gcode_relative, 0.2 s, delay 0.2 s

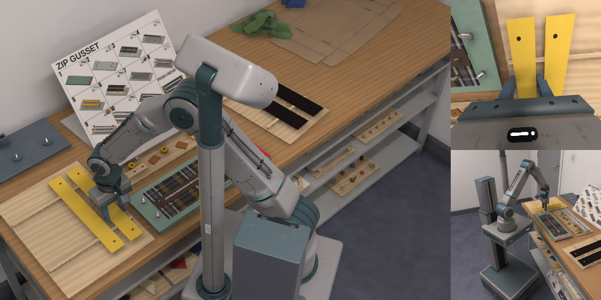R 71 507 28, 0 1 -100, -88 47 0, 43. Base. Camera -816 -141 1379, 65 23 -72, 34 -94 0

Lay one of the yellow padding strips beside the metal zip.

G91 G1 X0.0 Y0.2 Z8.0 A0.0 B0.0 C0.0 S37.1
